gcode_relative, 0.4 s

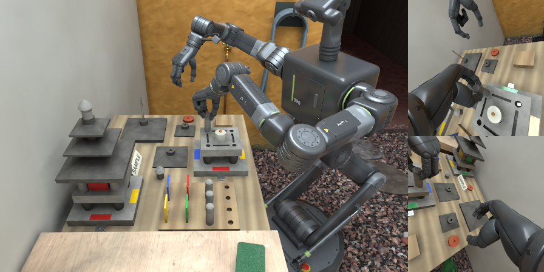R 414 -349 196, 0 0 -100, 97 24 0, 51, tips 15 13 124, 24 79 125, 6 80 125, -10 40 66, -22 39 59. L 428 -126 157, 0 -2 -100, -33 95 -2, 15, tips 15 -31 124, 24 -61 125, 6 -60 125, -10 -42 56, -22 -41 51. Base. Camera 857 695 700, -37 -74 -56, -89 45 0

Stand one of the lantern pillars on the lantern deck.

T2 G91 G1 X0.6 Y-0.3 Z-4.5 A0.0 B0.0 C0.0 S0.2
T2 M100 (index) -0.7 1.2 -0.6
T2 M100 (little) -0.5 -1.3 -0.7
